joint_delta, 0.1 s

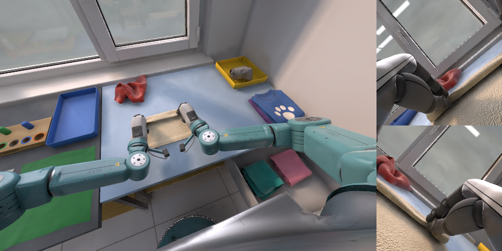R joints 56 41 -83 110 -40 -65 100, 593 -131 737, 70 9 -71, 71 4 70, 0, tips 16 40 126, 26 50 126, 5 49 126. L joints 75 22 -107 102 -29 -83 110, 592 32 738, 70 -9 -71, -71 4 -70, 0, tips 14 -38 126, 18 -53 126, 4 -52 127. Torso joints 163. Base. Head -20 54. Camera 203 -25 1204, 55 -20 -81, -34 -94 0

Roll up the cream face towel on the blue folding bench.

R535509517533651498427500t499500498i496504500m499509500 L531512530532620524455500t502499498i503497499m500493499 T499
